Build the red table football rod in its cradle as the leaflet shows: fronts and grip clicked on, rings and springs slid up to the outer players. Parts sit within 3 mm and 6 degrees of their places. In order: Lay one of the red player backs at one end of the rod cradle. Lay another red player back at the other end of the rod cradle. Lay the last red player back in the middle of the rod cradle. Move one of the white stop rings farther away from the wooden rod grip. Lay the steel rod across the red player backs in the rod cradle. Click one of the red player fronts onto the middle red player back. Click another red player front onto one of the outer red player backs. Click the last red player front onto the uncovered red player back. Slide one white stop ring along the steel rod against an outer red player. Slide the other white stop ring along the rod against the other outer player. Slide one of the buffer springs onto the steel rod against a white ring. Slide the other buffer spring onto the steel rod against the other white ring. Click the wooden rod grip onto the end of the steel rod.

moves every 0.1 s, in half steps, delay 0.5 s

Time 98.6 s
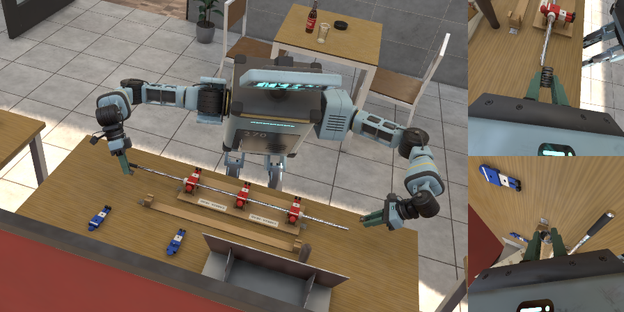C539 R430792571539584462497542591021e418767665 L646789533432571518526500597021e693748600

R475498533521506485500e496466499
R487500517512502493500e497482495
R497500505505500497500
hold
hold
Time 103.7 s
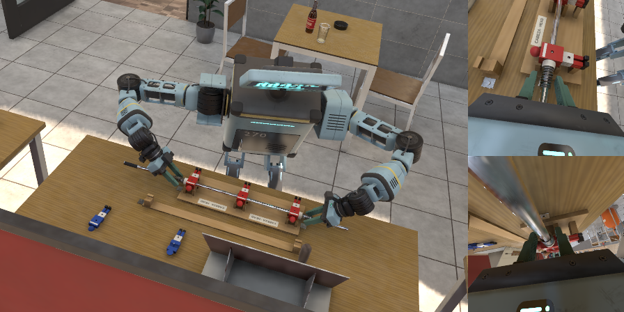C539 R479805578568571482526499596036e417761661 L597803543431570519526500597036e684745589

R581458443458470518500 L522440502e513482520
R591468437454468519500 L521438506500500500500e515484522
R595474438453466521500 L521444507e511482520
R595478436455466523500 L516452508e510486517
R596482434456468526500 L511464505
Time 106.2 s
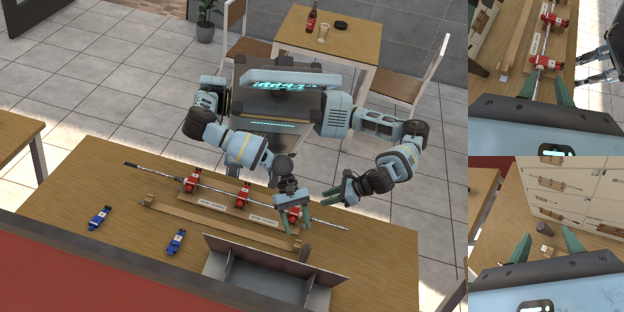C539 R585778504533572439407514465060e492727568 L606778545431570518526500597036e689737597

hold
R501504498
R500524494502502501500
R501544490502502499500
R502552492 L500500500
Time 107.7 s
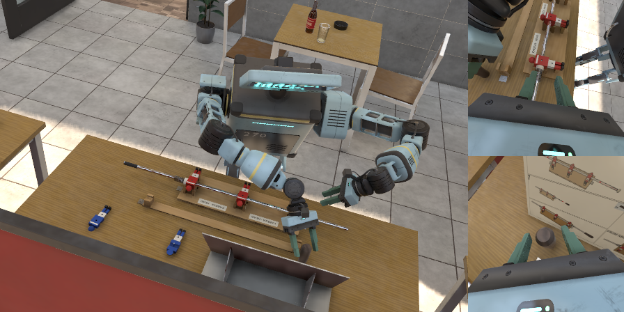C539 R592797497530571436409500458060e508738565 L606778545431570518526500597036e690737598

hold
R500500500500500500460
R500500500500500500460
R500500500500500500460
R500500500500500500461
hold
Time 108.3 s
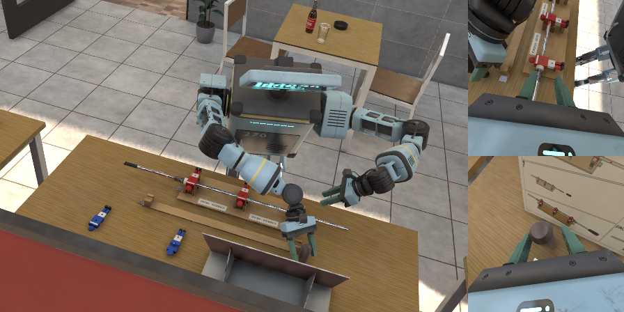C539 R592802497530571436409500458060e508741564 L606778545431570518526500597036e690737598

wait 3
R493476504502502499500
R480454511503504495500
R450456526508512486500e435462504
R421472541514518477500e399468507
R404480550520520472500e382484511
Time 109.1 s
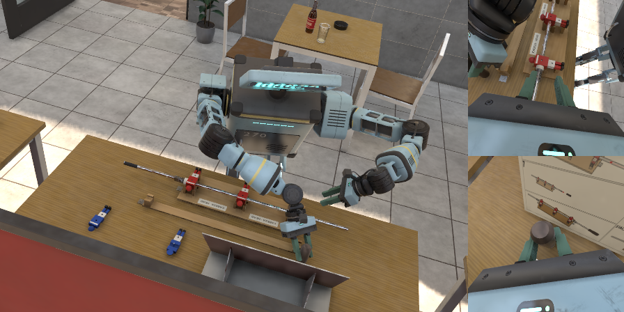C539 R592802497530571436409500458032e508741564 L606778545431570518526500597036e689737598

R402486553520522472500e377492520
R400488552520522472500e379498528
R399488554522522473500e381504537
R399490554522522473500e385508546
R399492554524522473500e388512556
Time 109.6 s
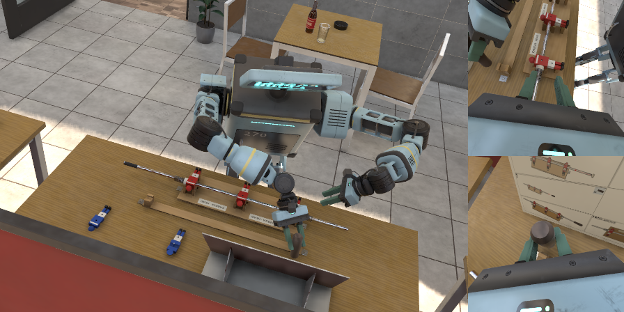C539 R579793504533572438407516468032e487733566 L606778545431570518526500597036e689737598

R399492554524524473500e390514566
R399492554523524475500
R399494556525522475500
R397492554525522475500
R399494554525522475500e418528601
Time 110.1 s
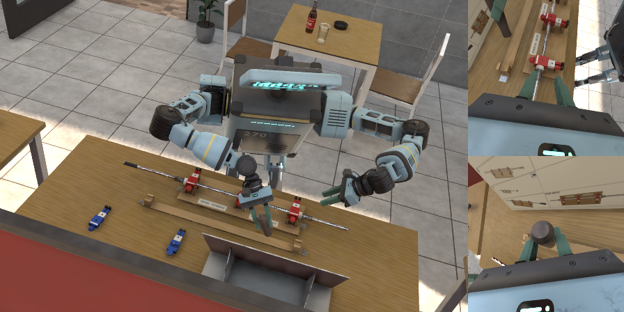C539 R552790519540573445411544493032e455735578 L606778545431570518526500597036e690737598

R399494554525522475500e426528611
R399496556527524476500e437534614
R399496556528524478500
R399494554528522478500
R399496554526522478500
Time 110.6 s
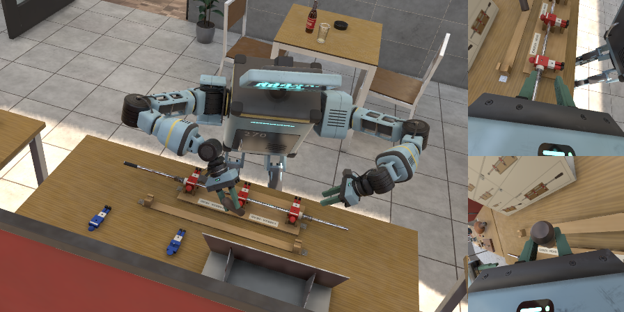C539 R526787533546574451424561521032e433740597 L606778545431570518526500597036e690737598

R397496554528522478500
R397496556530522481500
R399496556530522481500e499540591
R399496554530524481500e505540578
R397496554530524481500e509536568
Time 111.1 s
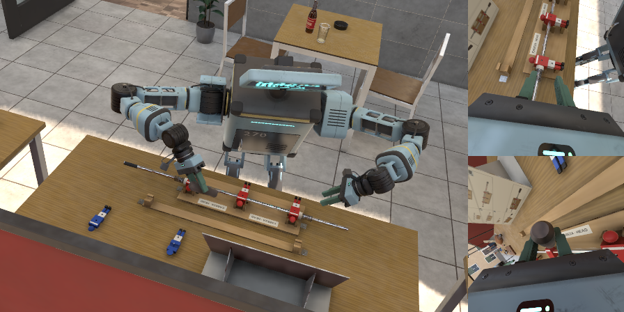C539 R496785550553574458449567554032e416752635 L606778545431570518526500597036e690737598

R395496555529522483500e511528561
R397498556531522483500e510518548
R397500554531522483500e509512537
R397498554531522483500e507508529
R397496554533522486500e505502520
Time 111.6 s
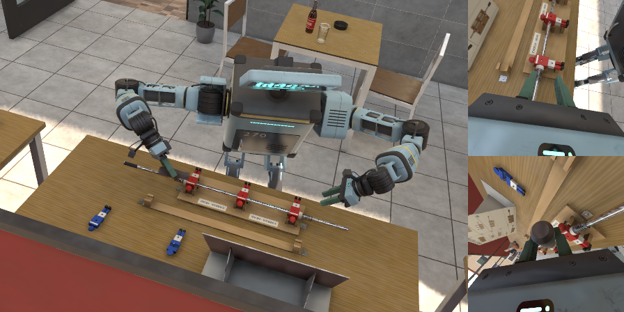C539 R471784563558574465473558577032e416761655 L606778545431570519526500597036e690737598

R397498556533522486500e502498509
R399498554533522486500
R406498550530520487500
R419498543527516491500e496464499
R438498533522512493500e494456498
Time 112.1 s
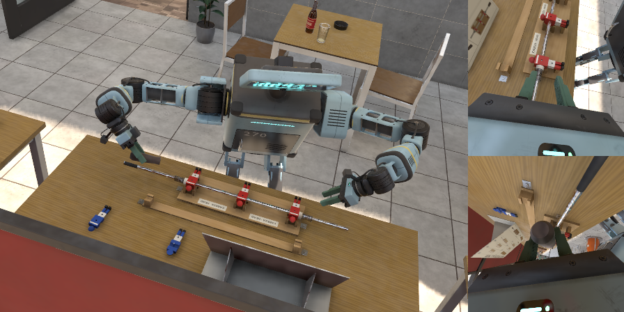C539 R443783579563572472500536593032e419766667 L606778545431570518526500597036e690737598

R457498522516510496500e495470497
R477500510e501484496
hold
hold
hold
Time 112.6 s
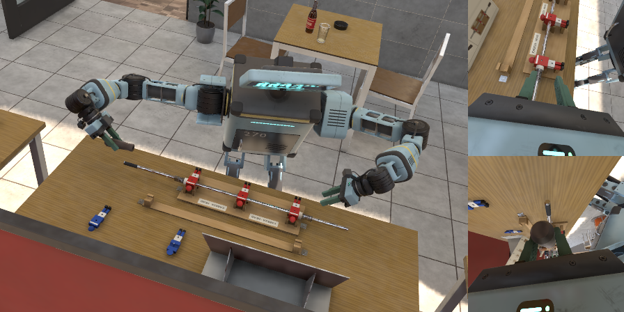C539 R416782594568571480523505597032e419760669 L606777545431570518526500597036e690737598

R485522502e501490498
R472546505e499488496
R469562507
R474568504
R487570503
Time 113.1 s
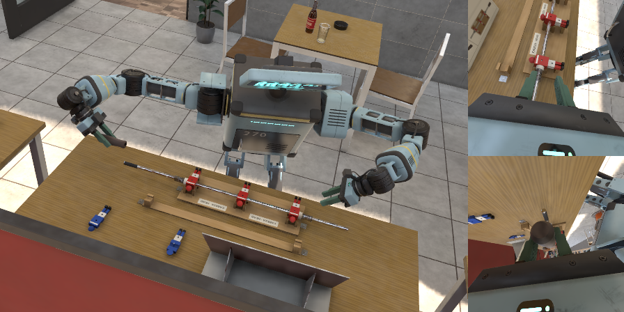C539 R412782596568571482526500597032e418758668 L606778545431570518526500597036e689736598

R498564499
R511544497
R519522497
R522508495
R522502493
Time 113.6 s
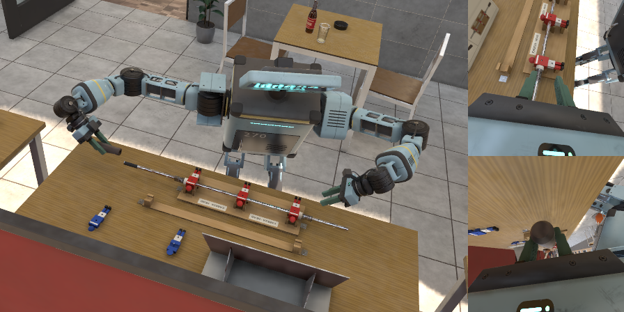C539 R405797597569570482526500597032e418757667 L606777545431570518526500597036e690737598

R522500495e501508511
R520498495
hold
hold
R500500500501500498500
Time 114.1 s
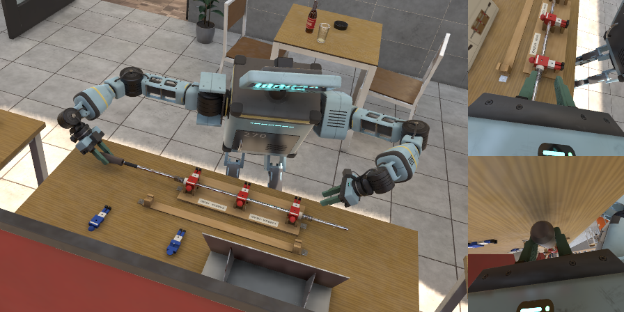C539 R409805597568571482526500597032e418757668 L606778545431570518526500597036e690737598

hold
hold
R520500495
R540500490
R546498489
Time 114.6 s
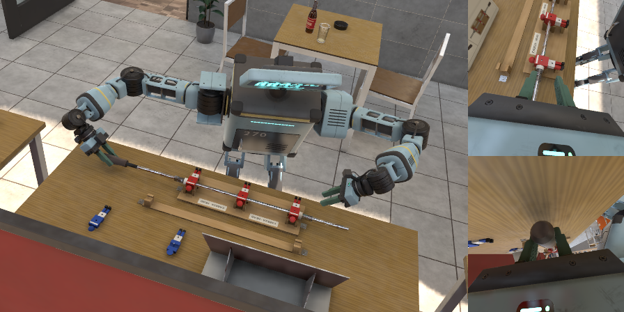C539 R413805595568571482526500597032e419758669 L606778545431570518526500597036e689736598

R542498490
R533500492
R524500494
R520500495
R520500495500500500500e500506500
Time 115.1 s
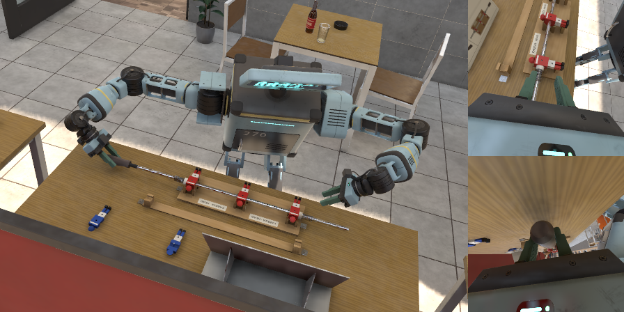C539 R418805594569570482526500597032e419757671 L606778545431570518526500597036e689736598

R525500492e500508500
R531500492
R531500492
hold
hold
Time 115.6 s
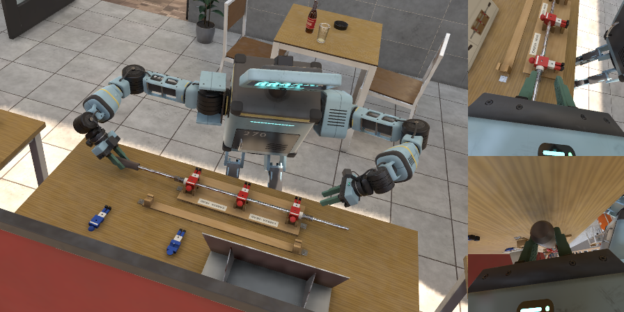C539 R425805592568571481527500596032e420757673 L606777545431570518526500597036e689737597

hold
R522502493
R527502492
R527500492
hold
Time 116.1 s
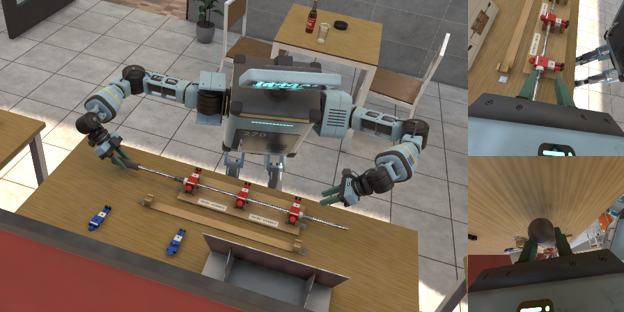C539 R427805592568571482527500596032e420757673 L606777545431570518526500597036e689737597

hold
hold
R511502497
R505502497
R496502501
R489502503
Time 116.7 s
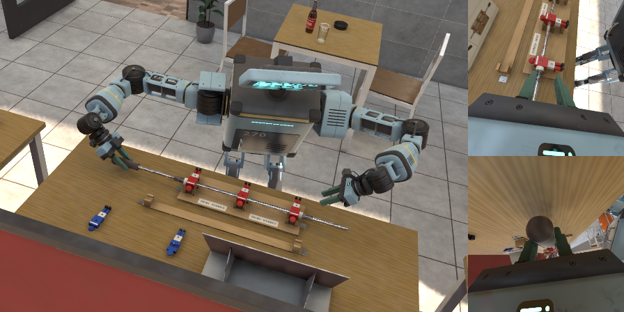C539 R428805592568571481527500596032e420757673 L606777545431570518526500597036e689737598

R487502503
hold
hold
R500502500
R504502499
hold
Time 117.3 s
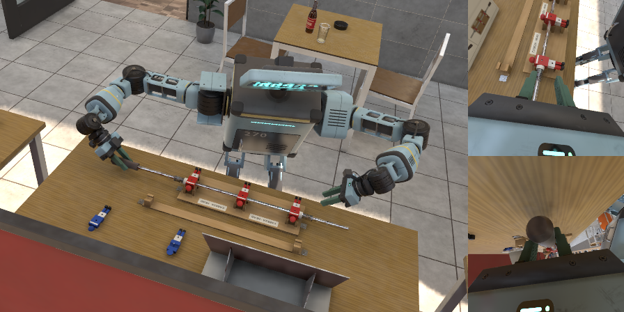C539 R427805591569570482526500597032e420757673 L607778545431570518526500597036e690737598

R504502499
hold
hold
R502502501500500500518
hold
hold
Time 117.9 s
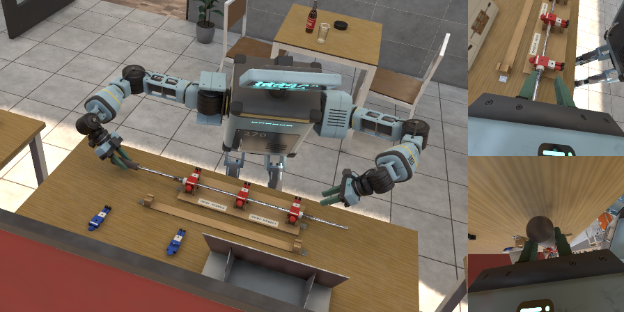C539 R427805592569570482526500597032e420757673 L606778545431570518526500597036e689737598

hold
hold
hold
hold
R491478502
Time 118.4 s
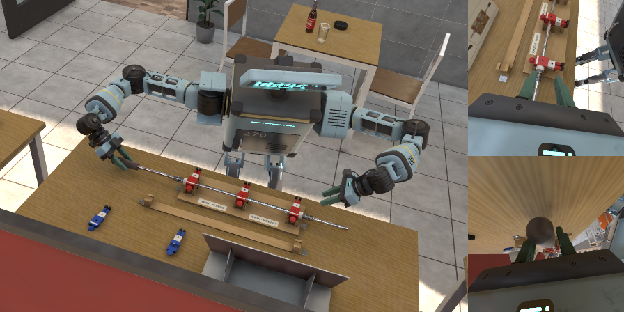C539 R428805592569570482526500597050e420757673 L606778545431570518526500597036e690737598

R482456506e500502500
R479438511e502502507
R479426515e501500502
R481426518
R484434521
R488446515
R493464511
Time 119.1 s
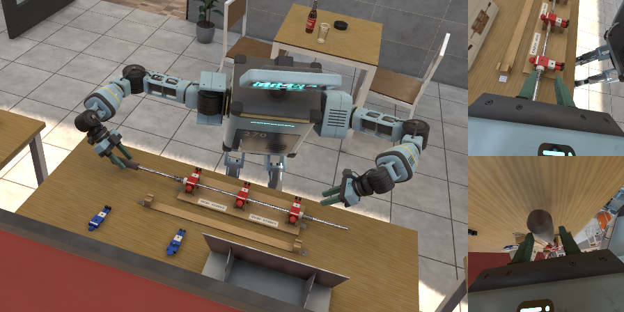C539 R425799592569570482526500597050e420757673 L606778545431570519526500597036e690737598

R497482505
hold
hold
hold
hold
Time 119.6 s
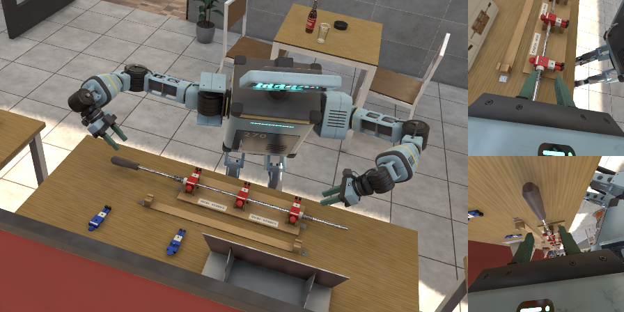C539 R421782597568570481526500596050e420755674 L606777545431570518526500597036e690737598

hold
hold
hold
hold
hold
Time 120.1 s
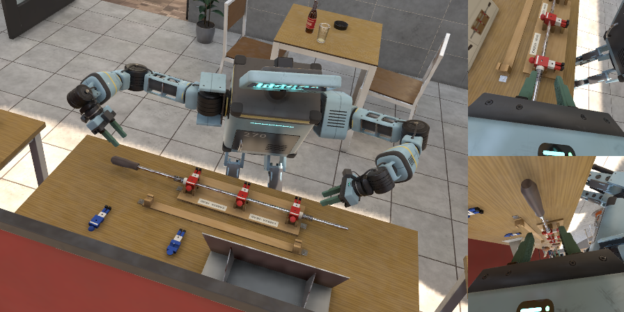C539 R421780597569570481526500596050e420755674 L606778545431570518526500597036e690737598

hold
hold
hold
hold
hold
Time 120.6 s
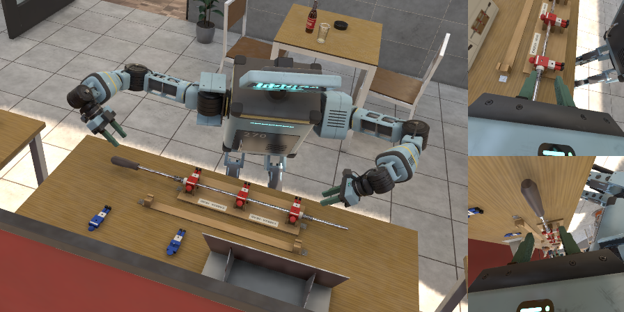C539 R421780597569570481526500596050e420755674 L606778545431570518526500597036e690737598

done
